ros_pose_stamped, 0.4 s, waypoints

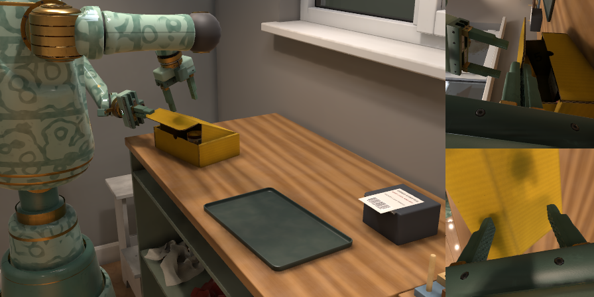R 445 46 172, 27 6 -96, 95 18 27, 70. L 374 141 122, 32 -95 4, 19 2 -98, 2. Base. Camera -186 -1369 605, 44 83 -35, 88 -48 -3
right_pose: {position: {x: 0.4445, y: 0.0460, z: 0.1721}, orientation: {x: 0.633, y: 0.762, z: 0.109, w: 0.084}}
right_gripper: {position: 0.0704}
left_pose: {position: {x: 0.3744, y: 0.1406, z: 0.1221}, orientation: {x: -0.048, y: 0.691, z: -0.697, w: 0.184}}
left_gripper: {position: 0.0021}
base: {forward: 0.0000, left: 0.0000, turn_left: 0.000}

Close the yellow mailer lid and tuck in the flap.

right_pose: {position: {x: 0.4443, y: 0.0457, z: 0.1704}, orientation: {x: 0.633, y: 0.762, z: 0.109, w: 0.084}}
right_gripper: {position: 0.0574}
left_pose: {position: {x: 0.3930, y: 0.1445, z: 0.1400}, orientation: {x: 0.044, y: 0.676, z: -0.682, w: 0.276}}
left_gripper: {position: 0.0000}
base: {forward: 0.0000, left: 0.0001, turn_left: 0.000}
